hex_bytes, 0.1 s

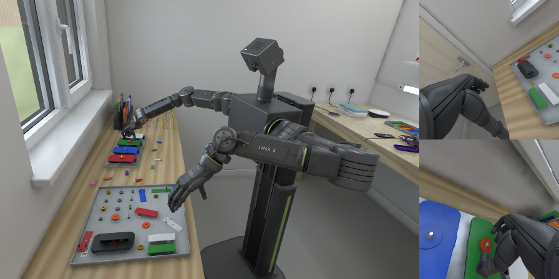R -444 673 1377, 0 100 0, -92 0 40, 26, tips 13 13 90, 13 66 91, 5 37 62, -8 34 55, -18 33 50. L -23 442 551, 0 100 0, 90 0 43, 81, tips 13 10 103, 18 -89 104, 3 -90 105, -11 -90 102, -24 -88 86. Base. Camera 1525, 3 42 91, 100 -8 0

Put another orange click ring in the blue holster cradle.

8E472A7A58057FF783AC6800800800800800800800800800800800800800800800800800800800800800000800800800800800800800800800800800800800800800800800800
